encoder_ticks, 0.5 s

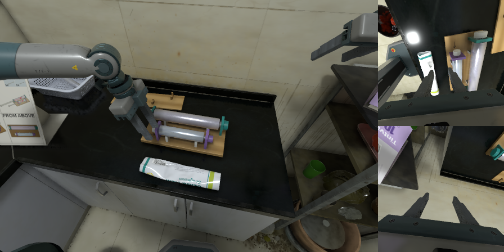R joints 134 63 -120 119 75 -63 -121, 657 -360 1125, 69 2 -72, -2 100 1, 78. L joints 100 52 -103 123 -80 67 -29, 497 176 908, -2 -29 -96, 99 -13 1, 46. Torso joints 642. Base. Head 6 49. Camera 133 7 1364, 66 7 -75, 10 -100 0
3578,2764,683,3405,2902,1326,672,78,3187,2634,876,3448,1135,2811,1718,46,642,0,0,2048,2113,2600

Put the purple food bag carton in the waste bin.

3655,2747,673,3245,3030,1132,698,78,3155,2692,879,3526,1131,2733,1725,100,643,0,0,2048,2113,2600
